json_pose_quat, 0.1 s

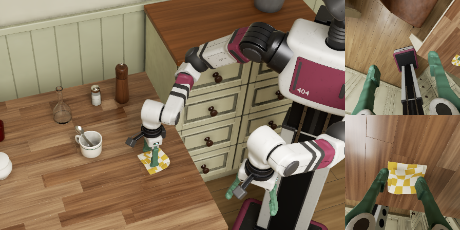R 231 -474 53, 0 0 -100, -71 -71 0, 57. L 523 -66 387, 0 0 -100, 0 -100 0, 100. Camera 1413 52 1532, -66 -26 -70, -40 91 5
{"right": {"position": [0.231, -0.474, 0.053], "rotation": [0.000, 0.924, -0.381, 0.001], "gripper": 0.057}, "left": {"position": [0.523, -0.066, 0.387], "rotation": [0.000, -1.000, -0.001, 0.000], "gripper": 0.100}}

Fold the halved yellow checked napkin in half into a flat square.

{"right": {"position": [0.229, -0.467, 0.049], "rotation": [0.000, 0.851, -0.525, 0.001], "gripper": 0.017}}
